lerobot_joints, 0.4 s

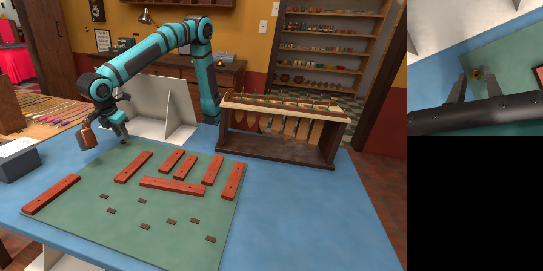R joints 35 15 97 -3 89 -7, 585 -381 828, -32 17 -93, 46 89 0, 34. Base. Camera 1351 -55 1248, -88 -1 -47, -3 100 4
{"j1.pos": 35.1, "j2.pos": 15.0, "j3.pos": 96.9, "j4.pos": -2.7, "j5.pos": 88.8, "j6.pos": -7.3, "grip.pos": 31, "forward.pos": 0.0, "left.pos": 0.0, "turn_left.pos": 0.0}

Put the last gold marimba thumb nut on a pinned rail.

{"j1.pos": 35.1, "j2.pos": 15.4, "j3.pos": 97.1, "j4.pos": -2.8, "j5.pos": 88.2, "j6.pos": -7.3, "grip.pos": 31, "forward.pos": 0.0, "left.pos": 0.0, "turn_left.pos": 0.0}
